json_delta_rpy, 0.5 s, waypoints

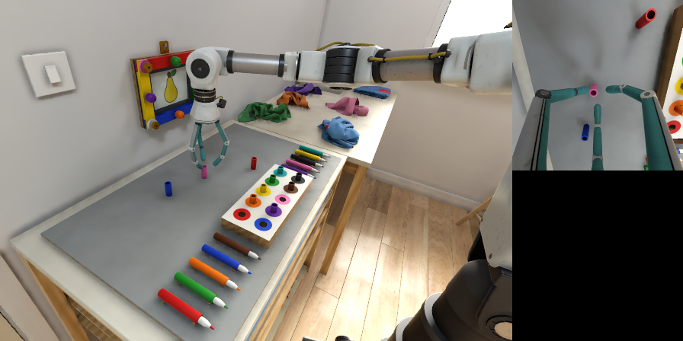R 687 -166 74, -1 0 -100, -86 50 1, 39, tips 0 -26 199, 22 13 199, -22 13 200. Base. Camera 234 390 529, 37 -75 -56, -86 -50 9

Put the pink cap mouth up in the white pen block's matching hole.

{"arm": {"position": {"x": 8.9, "y": 0.5, "z": -8.0}, "rotation": {"roll": -0.2, "pitch": -0.5, "yaw": 0.0}, "thumb": {"thumb_x": 0.0, "thumb_y": 0.4, "thumb_z": -0.1}, "index": {"index_x": 0.3, "index_y": 0.1, "index_z": 0.1}, "middle": {"middle_x": -0.3, "middle_y": 0.2, "middle_z": 0.1}}, "base": {"forward": 0.0, "left": -0.4, "turn_left": 0.0}}
